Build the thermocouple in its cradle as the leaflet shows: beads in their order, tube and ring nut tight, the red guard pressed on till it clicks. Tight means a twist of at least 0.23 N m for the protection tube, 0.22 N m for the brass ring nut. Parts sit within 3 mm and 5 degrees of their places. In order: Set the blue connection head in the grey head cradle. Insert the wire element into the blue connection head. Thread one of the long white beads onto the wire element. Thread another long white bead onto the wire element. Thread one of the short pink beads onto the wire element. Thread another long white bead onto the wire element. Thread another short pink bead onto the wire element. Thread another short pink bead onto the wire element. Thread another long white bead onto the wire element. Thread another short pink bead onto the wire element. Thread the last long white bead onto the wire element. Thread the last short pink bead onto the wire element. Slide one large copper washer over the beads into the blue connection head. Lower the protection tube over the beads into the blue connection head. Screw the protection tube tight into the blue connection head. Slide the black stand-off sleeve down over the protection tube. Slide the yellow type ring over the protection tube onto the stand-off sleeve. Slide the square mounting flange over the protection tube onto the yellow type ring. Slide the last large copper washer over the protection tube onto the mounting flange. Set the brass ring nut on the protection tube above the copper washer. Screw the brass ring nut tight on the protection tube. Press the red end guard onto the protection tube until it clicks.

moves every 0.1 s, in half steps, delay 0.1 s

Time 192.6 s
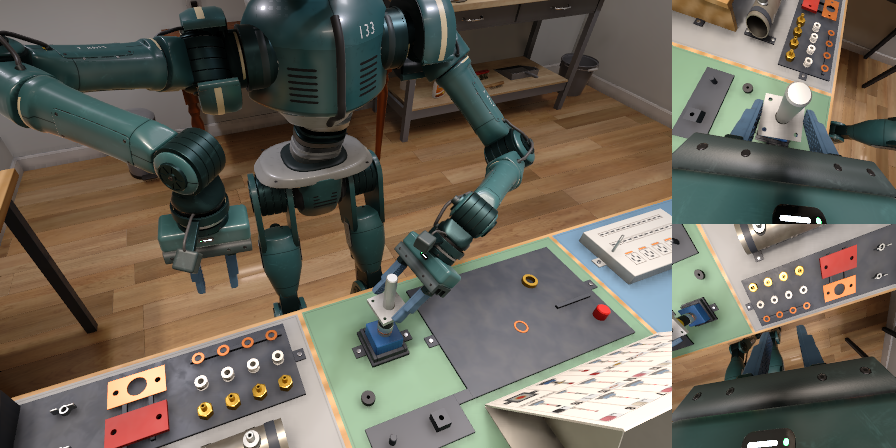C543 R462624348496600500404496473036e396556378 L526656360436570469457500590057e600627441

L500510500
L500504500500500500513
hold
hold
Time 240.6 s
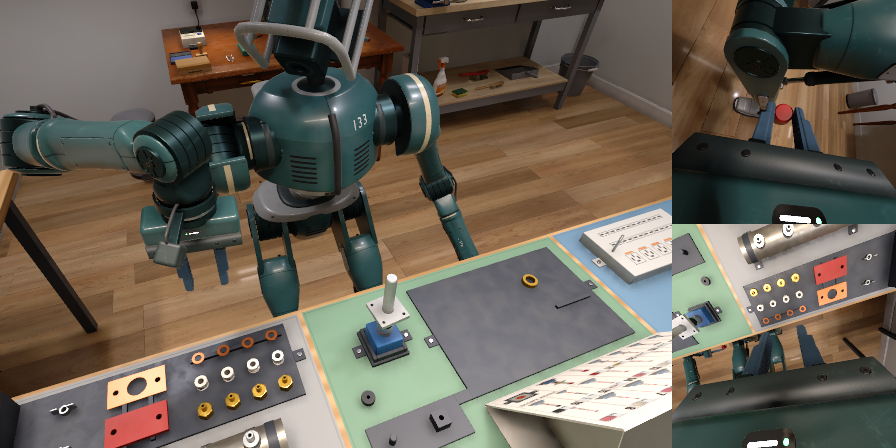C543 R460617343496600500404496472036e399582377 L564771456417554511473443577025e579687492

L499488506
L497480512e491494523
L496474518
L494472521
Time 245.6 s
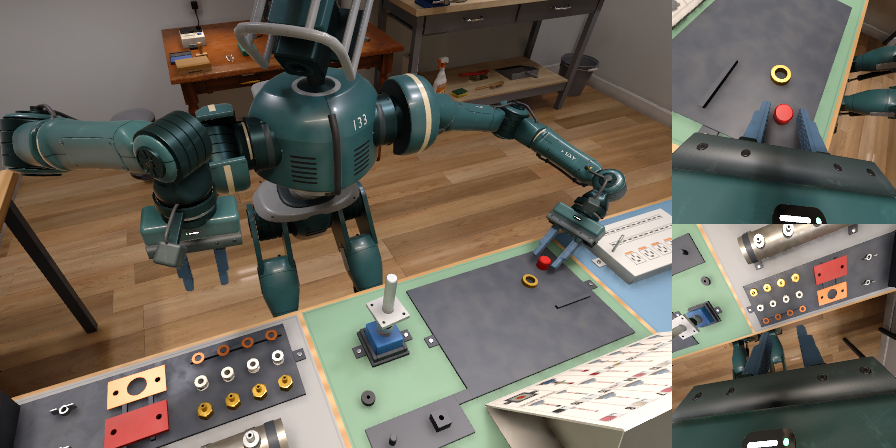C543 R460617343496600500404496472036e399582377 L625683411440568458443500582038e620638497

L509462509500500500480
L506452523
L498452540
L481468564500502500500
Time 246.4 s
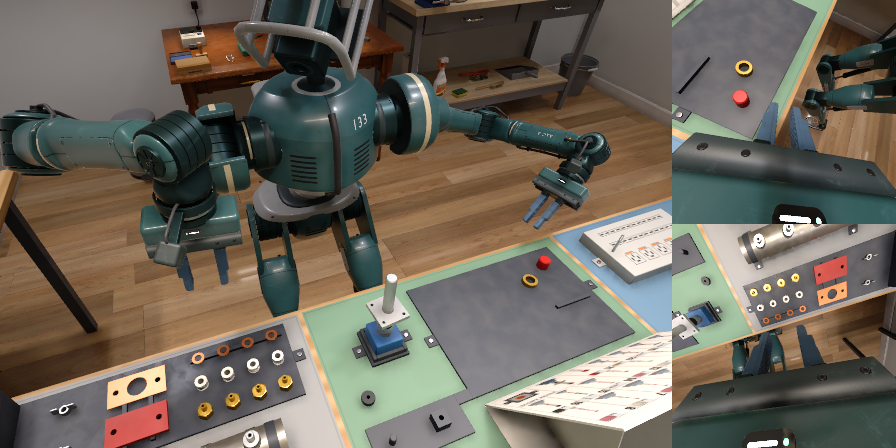C543 R460617343496600500404496472036e399582377 L620671433440568458443500582018e609649510

L454498602e426504570
L455500600e423504562
L453504597e420510551
L454514585505502507500
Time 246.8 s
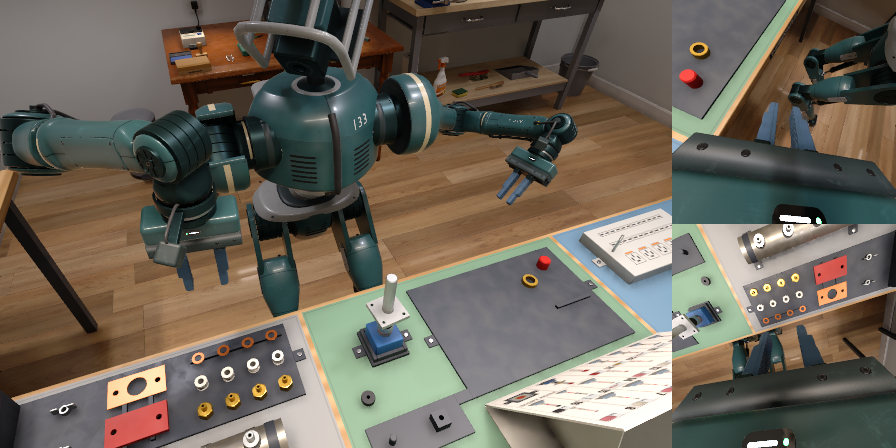C543 R460617343496600500404496472036e399582377 L610671455440568458442500582018e592653525

L458524570511500511500
L469524547518498516500
L477522530524498523500
L482520520527498525500
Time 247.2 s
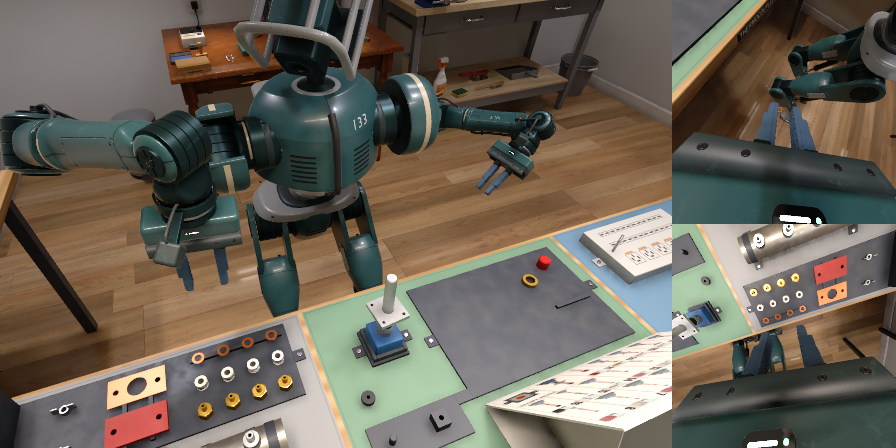C543 R460617343496600500404496472036e399582377 L602675468435567464442487580018e580653532

L482520516529498525500
L482520514529496525500
L485522512528496523500e518478502
L485524510528496523500e520478500
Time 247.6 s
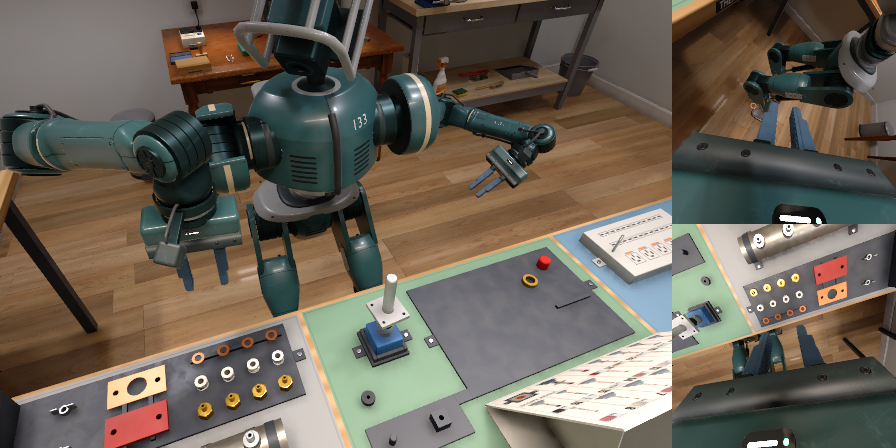C543 R460617343496600500404496472036e399582377 L598679472423559476445459573018e583650532

L485524508528496523500e523482496
L485524506528496523500
L485524506527496525500
L485524504527496525500
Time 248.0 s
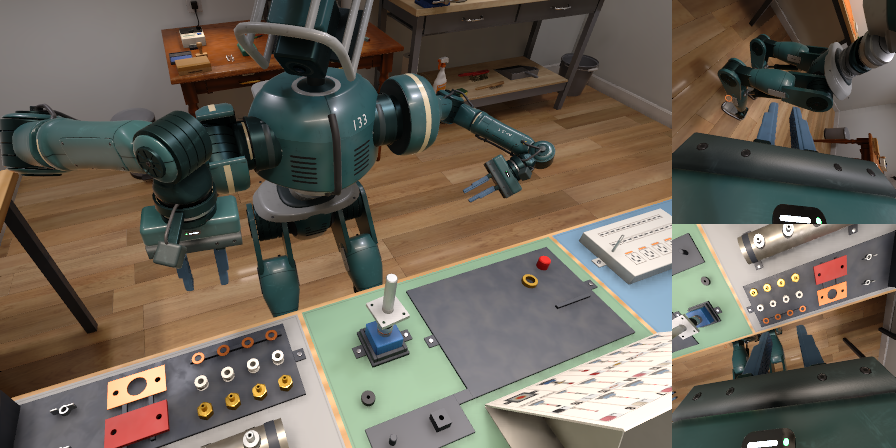C543 R460617343496600500404496472036e399582377 L595684473414549485453436561018e587646532

L485524504528496523500
L487524505528498523500
L488526503528498523500
L488524501528496523500
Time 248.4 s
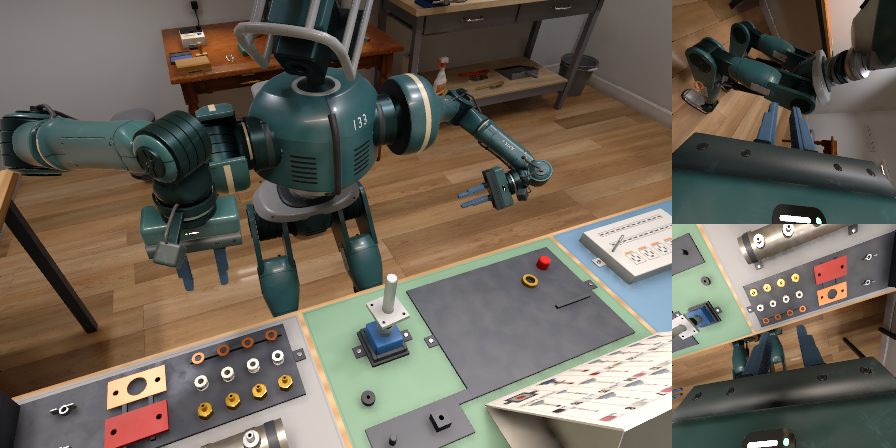C543 R460617343496600499404496472036e399582377 L592690475406534492466417544018e593645528

L488522503528496523500
L486522500528496523500
L486524498528496523500
L488522497528496523500e525504475
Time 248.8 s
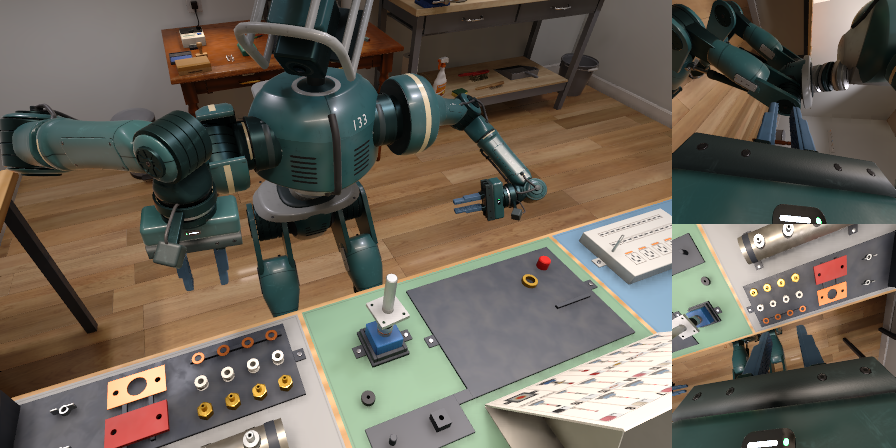C543 R460617343496600500404496472036e399582377 L589695475402518494481405524018e598646524

L488522497528496523500e527502473
L487526492526496521500e525506471
L483534488522496519500e524514466
L472558477513498511500e521526460
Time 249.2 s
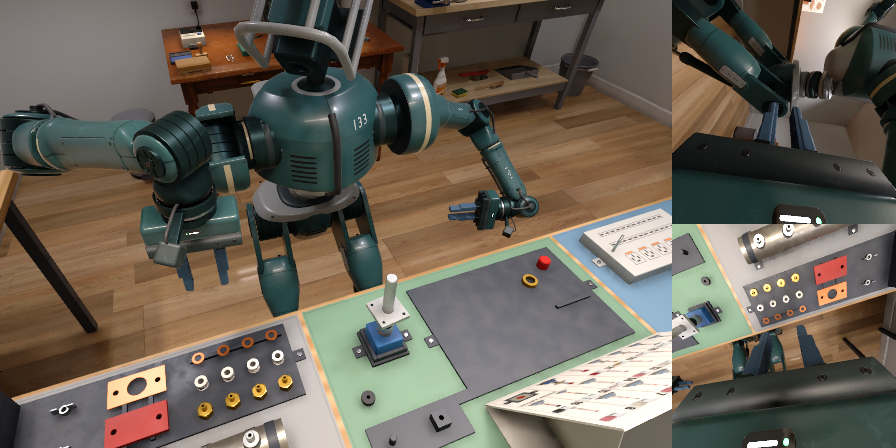C543 R460617343496600499404496472036e399582377 L586700473400502494498400504018e603648518

L462580464506498503500e513542453
L457586453e504552450
L457582451e487564452
L463570456
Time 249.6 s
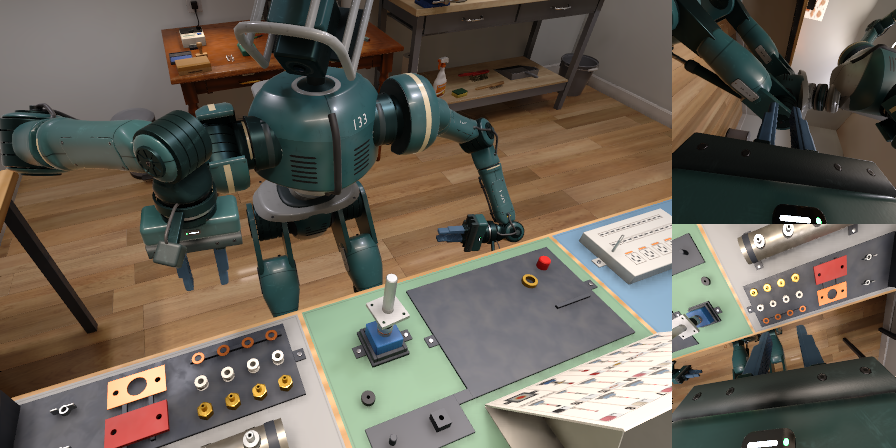C543 R460617343496600499404496472036e399582377 L578716465400499493501400500018e606656508

L470554464
L480536478
L491520487
L497508494
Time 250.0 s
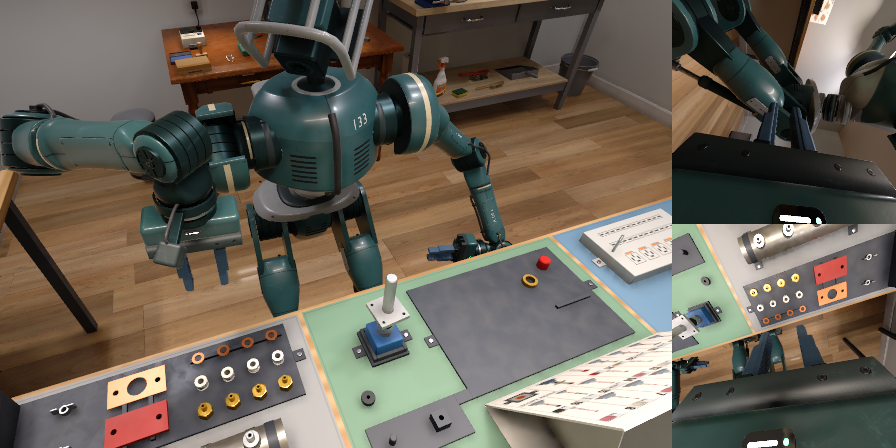C543 R460617343496600500404496472036e399581377 L572727458400499493501400500018e601668501

L498504498
hold
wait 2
R500502500 L500502500
R500510500e500512500 L500510500e502510502
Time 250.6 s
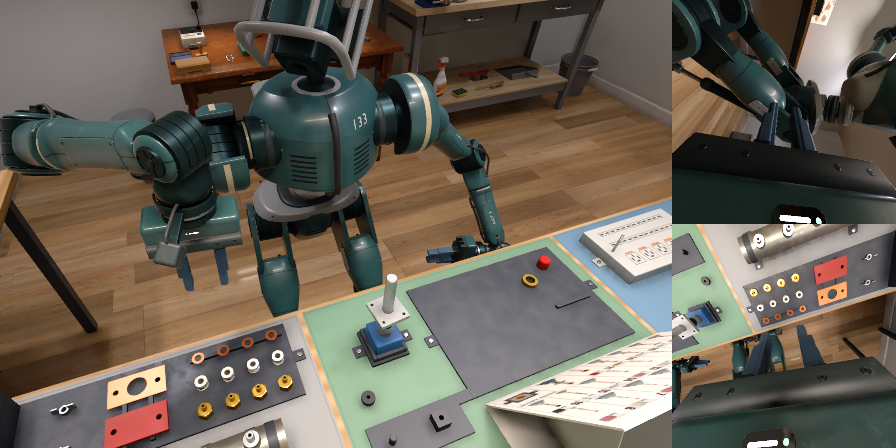C543 R460617343496600500404496472036e399582377 L572728458400499493501400500018e601669500

R500522500e500524500 L500522500e502522502
R500532500e500534500 L500532500e502532502
R500540500e500540500 L500540500e500540500
R500550500e498546500 L500550500e496548496
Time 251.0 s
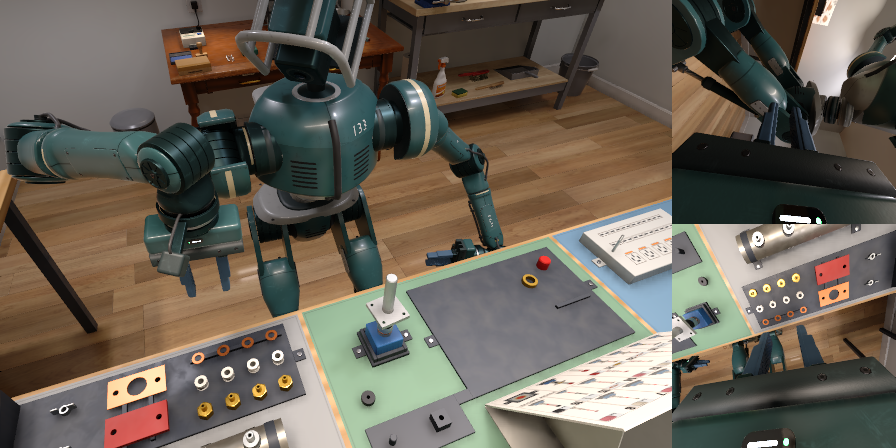C543 R460621343496600500404496472036e399586377 L572732458400499493501400500018e601673500

R500552500e498546500 L500552500e497550494
R500550500e498544500 L500548500e496546496
R500542500e500540500 L500540500e500540500
R500540500e500540500 L500540500e500538502
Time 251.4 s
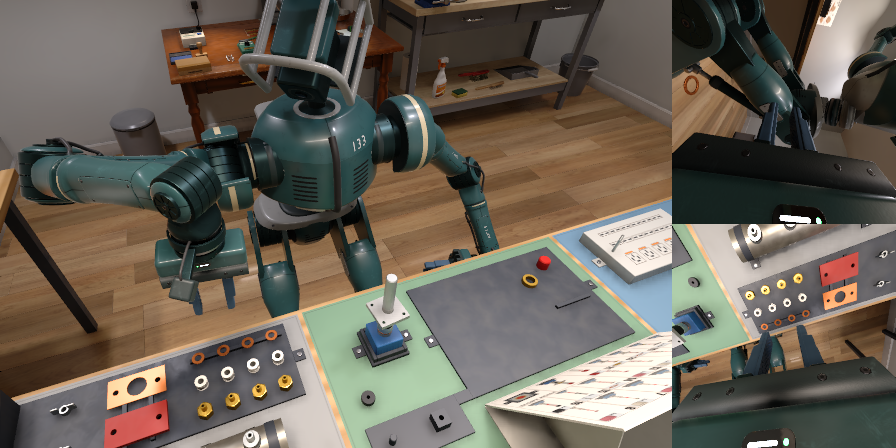C543 R460632343496600500404496472036e398596377 L572743458400499493501400500018e600684499

R500540500e500542500 L500542500e500540500
R500538500e500540500 L500540500e500540502
R500540500e500540500 L500540500e500540502
R500538500e502540500 L500538500e502538502
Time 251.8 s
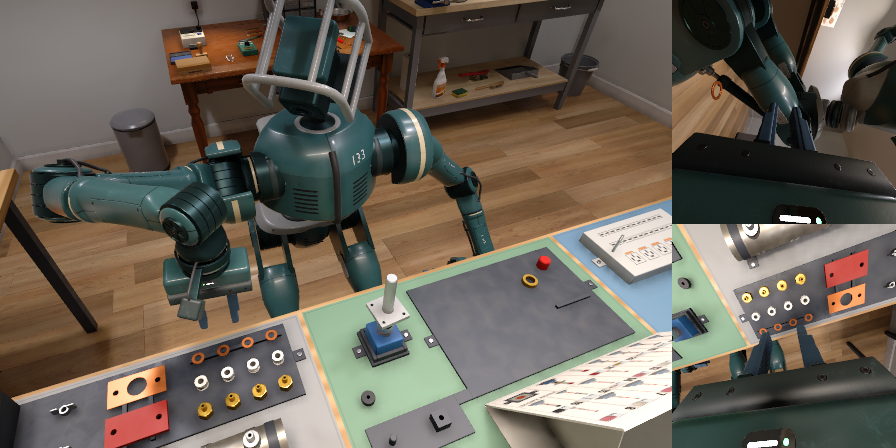C543 R460641343496600500404496472036e398605377 L572752458400499493501400500018e600693499

R500542500e500542500 L500542500e500542500
R502544500e500542500 L500544500e500542500
R500542500e500542500 L500542500e500542500
R500540500e500542500 L502540500e500540500
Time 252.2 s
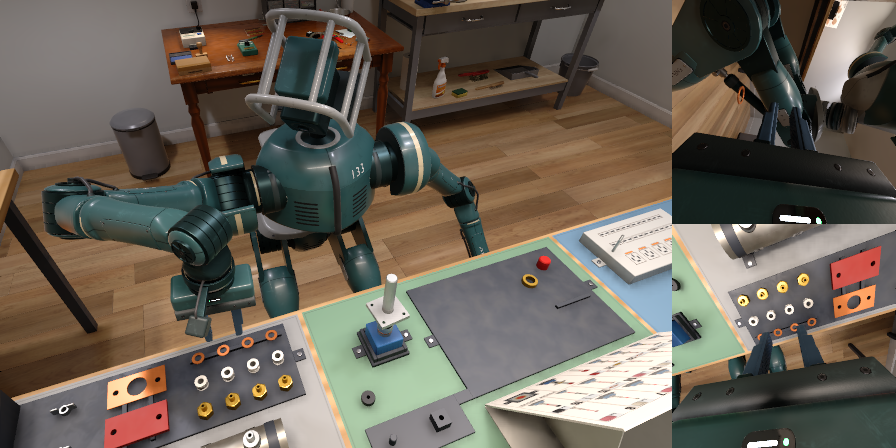C543 R460650343496600500404496472036e398614377 L571761458400499493501400500018e600702499

R500540500e500540500 L500540500e500540500
R500540500e500540500 L500540500e500540500
R500538500e500540500 L500540500e500540502
R500536500e502540500 L500536500e502538504
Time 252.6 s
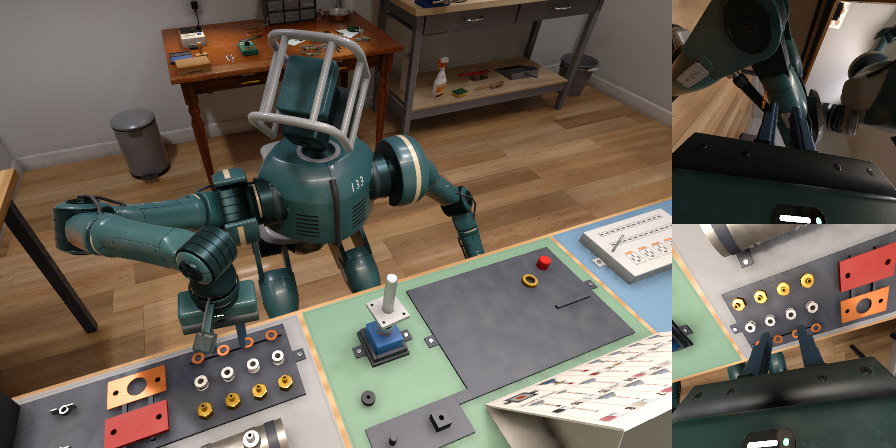C543 R460659343496600500404496472036e398623377 L572770458400499493501400500018e600711499

R500530500e504536500 L500528500e505532509
R500518500e502524500 L500518500e505520507
hold
hold
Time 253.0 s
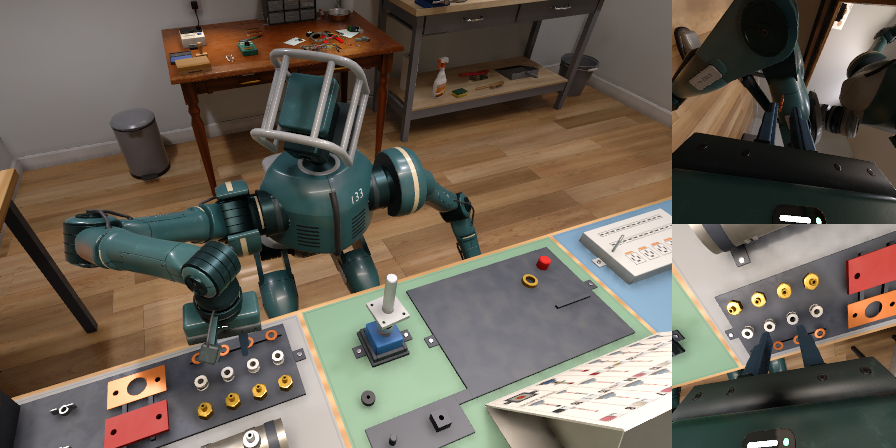C543 R460665343496600500404496472036e399630377 L572776458400499493501400500018e601717500

hold
hold
L492502501
L484502502
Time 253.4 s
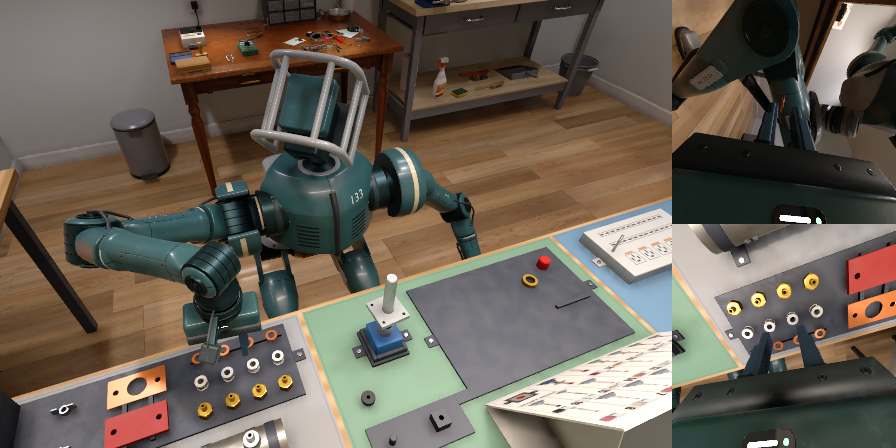C543 R460665343496600499404496472036e399630377 L571776458400499493501400500018e601717500

L480502502
L480502502
L484502502
L490500501
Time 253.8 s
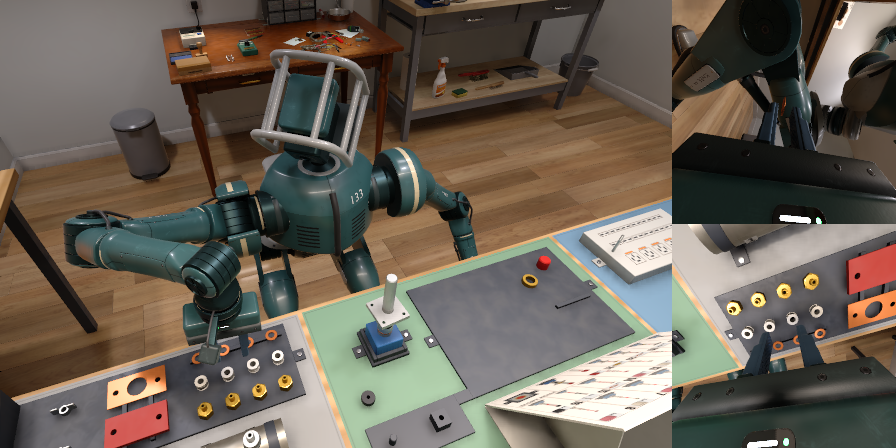C543 R460665343496600500404496472036e399630377 L567776458400499493501400500018e600717502

L496500500
hold
L500502500500500500482
L500500500
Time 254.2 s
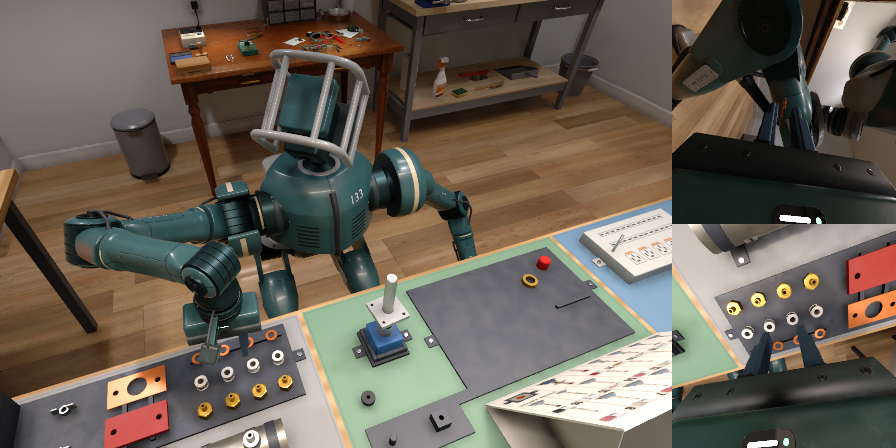C543 R460665343496600500404496472036e399630377 L566776458400499493501400500018e600717502

hold
hold
hold
hold
L504496500
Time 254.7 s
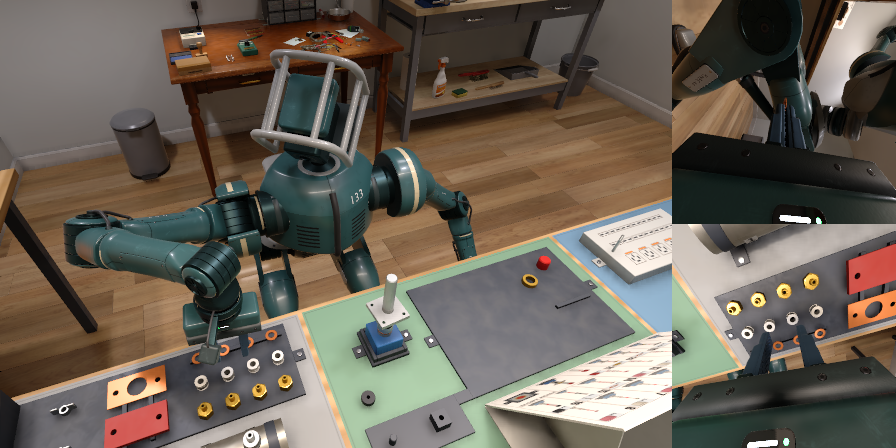C543 R460665343496600500404496472036e399630377 L566776458400499493501400500001e600717502

L508490503
L511486509
L514484516
L519480526
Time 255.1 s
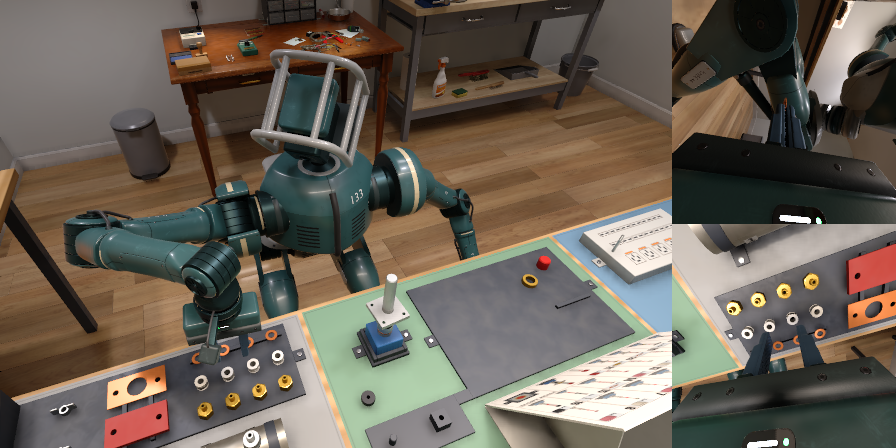C543 R460665343496600500404496472036e399630377 L568774460400499493501400500001e601715503

L524478535
L522478535
L517484526
L508490515
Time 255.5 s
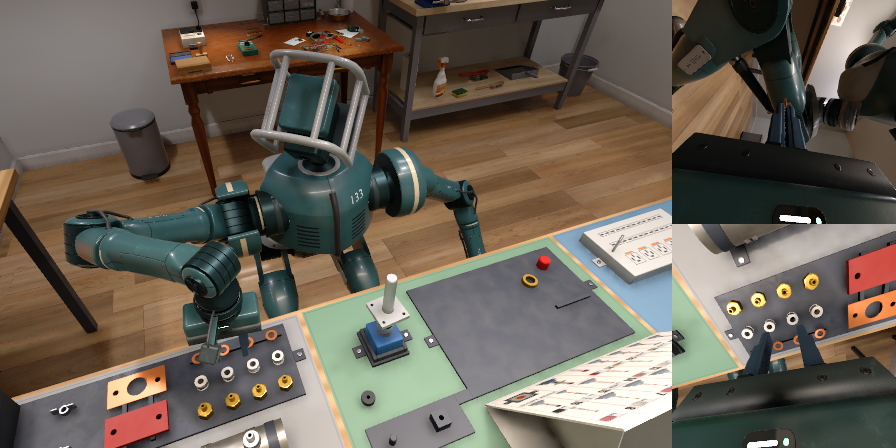C543 R460665343496600500404496472036e399630377 L573770466400500493500400500001e603709507

hold
L500500500
hold
hold
R500496500 L500496500
